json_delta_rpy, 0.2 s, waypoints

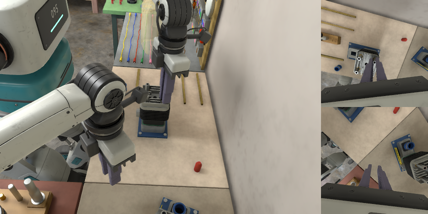R 340 -340 138, 0 0 -100, 63 -78 0, 22. L 460 -91 161, 0 0 -100, 39 -92 0, 10. Base. Camera 417 -621 644, 4 71 -70, 100 2 8

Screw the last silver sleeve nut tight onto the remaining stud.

{"right": {"position": {"x": 0.2, "y": 0.0, "z": 0.2}}, "left": {"position": {"x": -1.2, "y": -1.1, "z": 0.5}, "rotation": {"roll": 0.0, "pitch": 0.0, "yaw": -50.8}, "grip": 0.00}}
